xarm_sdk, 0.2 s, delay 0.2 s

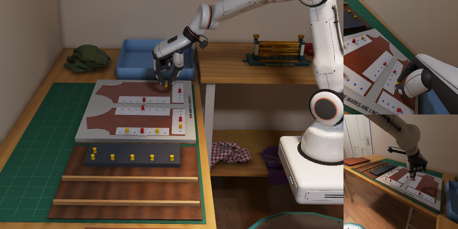R 583 -319 101, 5 -12 -99, 100 0 5, 0, tips 21 52 176, 23 79 177, 9 64 89, -15 60 80, -31 59 73. Base. Camera 562 1293 785, 0 -89 -46, -100 0 1
arm.set_servo_cartesian([583.2, -319.2, 100.8, 177.3, 6.9, 89.9])
arm.set_gripper_position(0)
arm.move_thumb(21.4, 51.8, 175.9)
arm.move_index(22.9, 79.1, 177.5)
arm.move_middle(9.2, 64.3, 89.2)
arm.move_ring(-14.6, 60.4, 79.7)
arm.move_little(-31.2, 59.2, 72.5)
base.move(0.0, 0.0, 0.0)

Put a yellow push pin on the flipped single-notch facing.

arm.set_servo_cartesian([546.3, -410.8, 94.9, 177.6, 7.2, 89.8])
arm.move_thumb(23.3, 69.5, 169.6)
arm.move_index(25.8, 61.8, 170.9)
arm.move_middle(9.1, 64.2, 88.9)
arm.move_ring(-14.2, 60.1, 79.8)
arm.move_little(-30.2, 58.7, 72.8)
base.move(0.2, 0.0, 0.0)
